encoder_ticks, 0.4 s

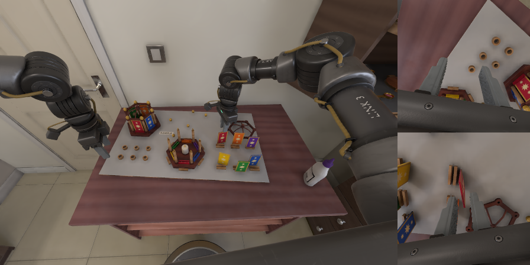R joints 99 17 -121 76 -64 15 -129, 609 -204 126, 0 0 -100, 99 16 0, 20. L joints 111 36 -117 111 -71 11 83, 498 271 205, 0 0 -100, 98 19 -1, 50. Torso joints 831. Base. Camera 128 -11 662, 65 -10 -75, -15 -99 0
3178,2244,669,2913,1319,2222,575,20,3316,2460,714,3308,1243,2177,2993,50,831,0,0,2048

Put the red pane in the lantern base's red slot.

3151,2243,671,2904,1328,2204,605,20,3315,2460,714,3307,1243,2178,2993,50,831,0,0,2048
